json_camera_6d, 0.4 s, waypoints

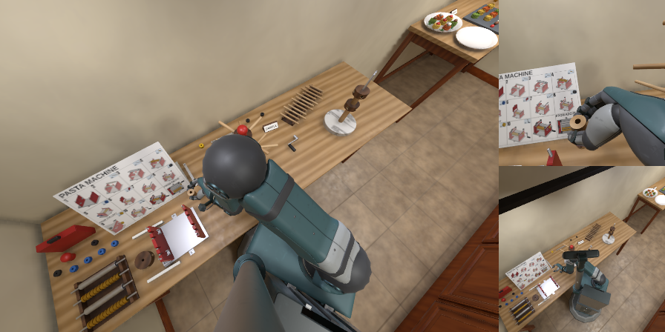R -247 114 733, -75 41 51, -23 -90 38, 21, tips 15 27 124, 24 61 125, 6 65 125. Base. Camera 1737, 0 -43 -90
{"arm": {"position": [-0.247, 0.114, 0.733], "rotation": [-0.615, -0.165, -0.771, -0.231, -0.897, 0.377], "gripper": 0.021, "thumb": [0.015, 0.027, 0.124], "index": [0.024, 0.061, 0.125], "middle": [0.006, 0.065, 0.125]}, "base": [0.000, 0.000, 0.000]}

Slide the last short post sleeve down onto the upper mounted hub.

{"arm": {"position": [-0.203, -0.003, 0.630], "rotation": [-0.752, -0.087, -0.653, -0.201, -0.914, 0.353], "gripper": 0.007, "thumb": [0.016, 0.037, 0.122], "index": [0.023, 0.057, 0.123], "middle": [0.006, 0.059, 0.123]}, "base": [0.000, 0.000, 0.000]}
